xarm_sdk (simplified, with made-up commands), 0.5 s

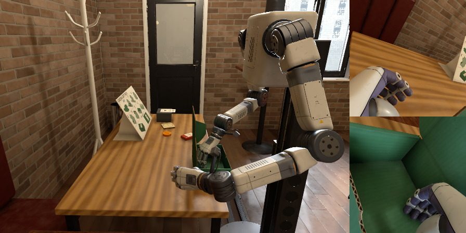R 272 -6 817, -1 0 -100, 79 61 -1, 41, tips 15 18 124, 21 75 124, 4 74 124, -13 77 122, -27 80 109. L 390 221 928, -1 -92 -39, -100 1 -1, 46, tips 15 -17 124, 21 -77 125, 4 -77 125, -13 -78 121, -27 -80 109. Base. Camera 418 993 1413, 2 -94 -33, -100 -2 0
right.set_servo_cartesian([271.8, -6.3, 816.6, -179.5, -0.6, 127.6])
right.set_gripper_position(364)
right.move_thumb(15.3, 18.4, 123.8)
right.move_index(21.0, 75.2, 124.4)
right.move_middle(3.8, 73.8, 124.2)
right.move_ring(-13.0, 77.5, 121.5)
right.move_little(-27.0, 79.7, 109.1)
left.set_servo_cartesian([390.1, 221.0, 928.3, -178.6, -67.0, -91.9])
left.set_gripper_position(405)
left.move_thumb(14.6, -16.5, 124.3)
left.move_index(21.2, -77.3, 125.0)
left.move_middle(3.7, -77.3, 125.3)
left.move_ring(-12.9, -77.5, 121.4)
left.move_little(-27.2, -79.7, 109.3)
base.move(0.0, 0.0, 0.0)

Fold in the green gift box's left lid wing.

right.set_servo_cartesian([266.6, -12.6, 800.7, -176.9, 0.1, 127.7])
right.set_gripper_position(390)
right.move_thumb(15.2, 17.7, 124.0)
right.move_index(21.0, 76.7, 125.5)
right.move_middle(3.8, 75.9, 124.9)
right.move_ring(-12.9, 76.8, 121.5)
right.move_little(-27.1, 79.4, 109.0)
left.set_servo_cartesian([398.7, 173.9, 921.7, -178.8, -66.7, -91.7])
left.set_gripper_position(404)
left.move_thumb(14.7, -16.3, 124.3)
left.move_index(21.2, -77.4, 125.0)
left.move_ring(-12.9, -77.7, 121.5)
left.move_little(-27.2, -79.8, 109.3)
base.move(0.1, 0.1, 0.0)
